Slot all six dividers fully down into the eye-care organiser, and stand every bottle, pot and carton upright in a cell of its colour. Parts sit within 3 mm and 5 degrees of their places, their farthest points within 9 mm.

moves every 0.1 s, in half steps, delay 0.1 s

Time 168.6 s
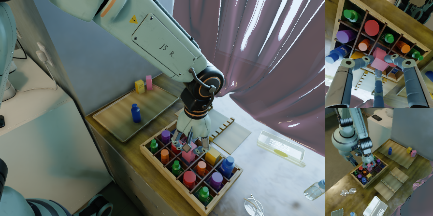C543 R521618328499600500434499575029t500478646i520512646m480511646e460498305

R500528500i497499499m503499499
R500518500t500501500i499500500m501500500
R500510500t500499500i501501500m499500500
R502506498t500497500i503502500m497501500
R502504498t500496500i503502500m497502500
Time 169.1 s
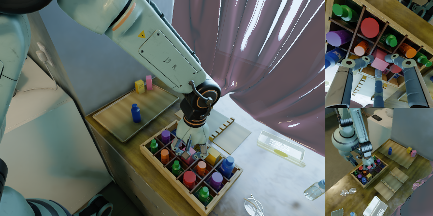C543 R521624328499600501434499575031t500478647i521513647m479511647e463501306

R502502498
Rt500497500i501500500
hold
hold
R500484502
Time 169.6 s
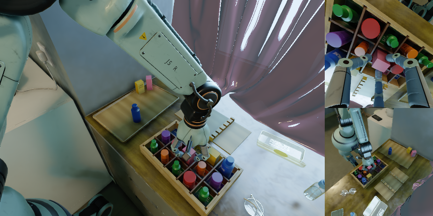C543 R521625328499600501434499575039t500472647i524514647m476513647e463501306

R498466504
R491458517500498500500
R482458535500496500500
R472474558500492500500
R461492579502490502500
